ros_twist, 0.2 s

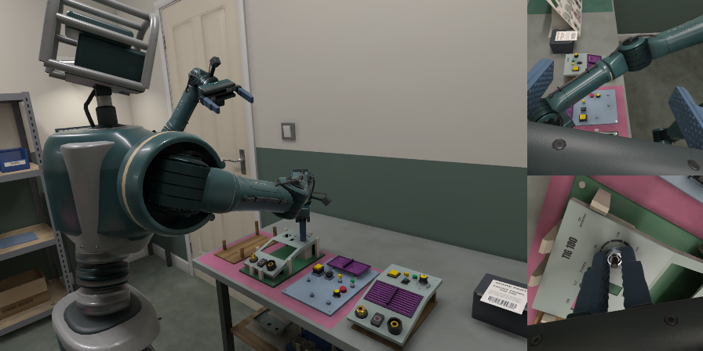R 591 -40 78, -1 0 -100, -76 -65 0, 13. L 424 65 541, -7 -90 -43, -97 17 -19, 110. Base. Camera -222 -725 547, 67 71 -22, 71 -70 -7

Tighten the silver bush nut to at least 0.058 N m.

right_twist: {linear: {x: 0.002, y: 0.002, z: 0.000}, angular: {x: -0.04, y: -0.01, z: -2.00}}
right_gripper: {position: 0.008}
left_twist: {linear: {x: 0.000, y: 0.000, z: 0.000}, angular: {x: 0.00, y: 0.00, z: 0.00}}
left_gripper: {position: 0.110}
cmd_vel: {linear: {x: 0.000, y: 0.000}, angular: {z: 0.00}}
